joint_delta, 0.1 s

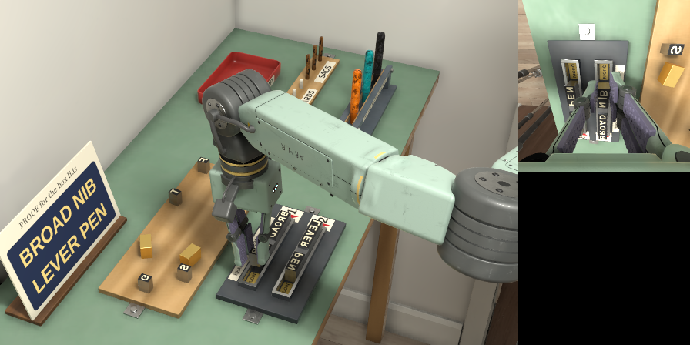R joints -56 106 89 111 72 90 -116, 664 2 857, -8 5 -100, 87 -48 -9, 16. Torso joints 603. Base. Camera 753 870 1685, -9 -78 -62, -99 10 1

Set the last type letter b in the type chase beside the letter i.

R499498503503503497499496
